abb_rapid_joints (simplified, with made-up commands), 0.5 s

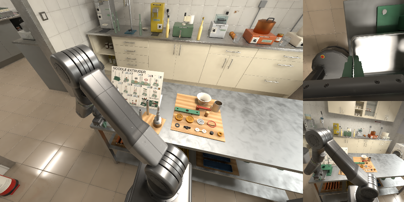R joints -68 57 87 0 36 -22, 309 449 33, 1 0 -100, 100 1 1, 2. Torso joints 538. Base. Head 13 45. Camera -90 22 762, 69 16 -71, 23 -97 0
MoveAbsJ [-68.4,56.6,86.9,-0.5,36.1,-21.8], v10, fine, tool0;
g_MoveTo 2.4;
Set_torso [537.6];
Set_base [0.0,0.0,0.0];
Set_head [13.3,44.9];

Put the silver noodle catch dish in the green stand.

MoveAbsJ [-62.8,58.7,81.2,-0.9,39.5,-27.0], v150, fine, tool0;
g_MoveTo 0.4;
Set_base [-0.2,-0.3,0.0];
